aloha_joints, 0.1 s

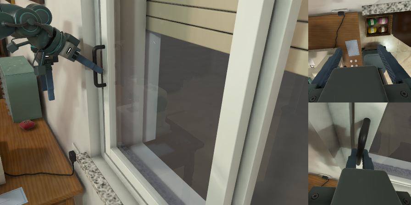R joints -19 140 177 -13 -38 16, 917 95 1305, 79 13 -60, 16 -99 0, 12. L joints 4 167 177 0 -90 -4, 794 219 1209, 0 0 -100, 0 -100 0, 80. Torso joints 959. Camera 633 -636 1544, 51 75 -41, 84 -55 4
[0.067, 0.167, 0.177, -0.001, -1.570, -0.066, 1.00, -0.334, 0.140, 0.177, -0.224, -0.658, 0.284, 0.15, 0.959]

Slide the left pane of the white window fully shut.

[0.068, 0.167, 0.177, 0.000, -1.570, -0.067, 1.00, -0.344, 0.141, 0.178, -0.220, -0.651, 0.287, 0.00, 0.959]
